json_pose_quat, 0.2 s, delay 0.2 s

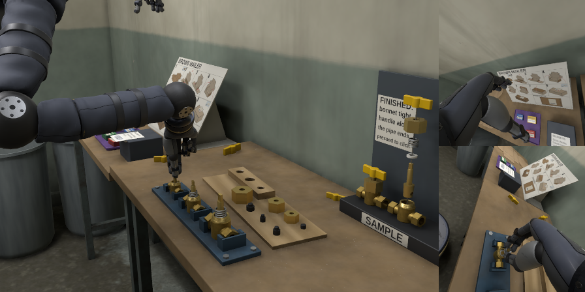R 225 -405 70, 4 3 -100, 82 56 5, 6, tips 15 35 124, 24 57 126, 6 55 125, -10 43 56, -22 42 51. L 580 -94 427, 0 0 -100, -100 0 0, 96, tips 15 12 123, 21 -106 124, 4 -106 125, -13 -107 122, -28 -104 102. Base. Camera -624 -1000 448, 83 47 -30, 48 -88 -3
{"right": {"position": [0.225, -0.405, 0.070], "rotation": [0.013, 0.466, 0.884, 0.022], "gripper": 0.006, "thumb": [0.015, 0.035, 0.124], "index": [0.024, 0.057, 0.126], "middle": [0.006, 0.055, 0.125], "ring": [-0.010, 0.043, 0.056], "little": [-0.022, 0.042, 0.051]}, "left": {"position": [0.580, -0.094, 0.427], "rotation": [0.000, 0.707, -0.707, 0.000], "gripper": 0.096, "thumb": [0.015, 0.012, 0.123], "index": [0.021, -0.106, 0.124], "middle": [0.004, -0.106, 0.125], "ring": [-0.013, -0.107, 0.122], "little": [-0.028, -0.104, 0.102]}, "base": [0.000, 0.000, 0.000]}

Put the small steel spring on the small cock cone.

{"right": {"position": [0.225, -0.405, 0.057], "rotation": [0.014, 0.467, 0.884, 0.022], "gripper": 0.000, "thumb": [0.016, 0.045, 0.120], "index": [0.022, 0.050, 0.123], "middle": [0.006, 0.050, 0.123], "ring": [-0.010, 0.044, 0.055], "little": [-0.021, 0.042, 0.051]}}
